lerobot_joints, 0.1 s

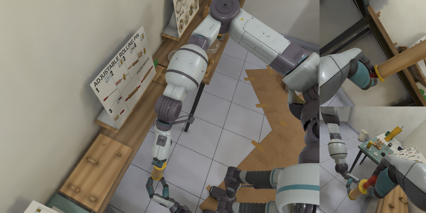R joints 124 23 -114 113 100 -31 -17, 525 151 948, 2 0 -100, -15 99 0, 22, tips 22 28 154, 22 87 155, 9 55 93. L joints 8 30 -29 90 39 31 75, 527 160 643, 57 -82 3, -82 -57 2, 18, tips 21 -38 153, 29 -74 155, 6 -78 155. Torso joints 470. Base. Camera 447 449 1804, 19 -52 -83, -91 -42 6
{"right_j1.pos": 123.9, "right_j2.pos": 23.0, "right_j3.pos": -114.3, "right_j4.pos": 113.5, "right_j5.pos": 100.4, "right_j6.pos": -31.5, "right_j7.pos": -17.3, "right_grip.pos": 19, "right_thumb_x.pos": 21.6, "right_thumb_y.pos": 28.1, "right_thumb_z.pos": 153.6, "right_index_x.pos": 22.1, "right_index_y.pos": 87.3, "right_index_z.pos": 155.4, "right_middle_x.pos": 8.8, "right_middle_y.pos": 54.5, "right_middle_z.pos": 92.9, "left_j1.pos": 7.7, "left_j2.pos": 30.5, "left_j3.pos": -28.8, "left_j4.pos": 89.8, "left_j5.pos": 38.9, "left_j6.pos": 31.1, "left_j7.pos": 74.7, "left_grip.pos": 15, "left_thumb_x.pos": 20.6, "left_thumb_y.pos": -38.0, "left_thumb_z.pos": 153.1, "left_index_x.pos": 29.0, "left_index_y.pos": -74.4, "left_index_z.pos": 154.8, "left_middle_x.pos": 6.2, "left_middle_y.pos": -77.9, "left_middle_z.pos": 154.8, "t1.pos": 470.3, "forward.pos": 0.0, "left.pos": 0.0, "turn_left.pos": 0.0}

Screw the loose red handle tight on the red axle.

{"right_j1.pos": 116.2, "right_j2.pos": 23.3, "right_j3.pos": -105.0, "right_j4.pos": 108.3, "right_j5.pos": 110.9, "right_j6.pos": -44.8, "right_j7.pos": -41.4, "right_grip.pos": 19, "right_thumb_x.pos": 21.3, "right_thumb_y.pos": 27.9, "right_thumb_z.pos": 153.6, "right_index_x.pos": 21.9, "right_index_y.pos": 87.0, "right_index_z.pos": 155.3, "right_middle_x.pos": 8.7, "right_middle_y.pos": 54.6, "right_middle_z.pos": 92.4, "left_j1.pos": 7.6, "left_j2.pos": 30.6, "left_j3.pos": -28.6, "left_j4.pos": 90.2, "left_j5.pos": 39.0, "left_j6.pos": 31.0, "left_j7.pos": 74.7, "left_grip.pos": 3, "left_thumb_x.pos": 25.2, "left_thumb_y.pos": -63.6, "left_thumb_z.pos": 144.3, "left_index_x.pos": 29.0, "left_index_y.pos": -57.7, "left_index_z.pos": 148.8, "left_middle_x.pos": 6.4, "left_middle_y.pos": -69.1, "left_middle_z.pos": 151.4, "t1.pos": 469.2, "forward.pos": 0.0, "left.pos": 0.0, "turn_left.pos": 0.0}
